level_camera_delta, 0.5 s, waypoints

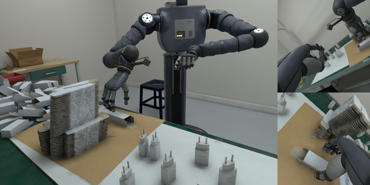R -97 299 741, 0 100 0, -64 0 -77, 63, tips 14 8 125, 21 86 126, 4 86 125, -12 86 122, -28 89 109. L 188 221 879, -24 74 -63, 40 67 63, 0, tips 33 -78 94, 29 -110 121, 6 -40 64, -10 -37 59, -22 -37 55. Camera 374, -2 32 95, 100 6 0

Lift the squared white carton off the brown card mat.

R497549495499500499501t500500500i500500500m500500500r500500500 L500500500500500500500t500500500i500500500m500500500r500500500l500500500
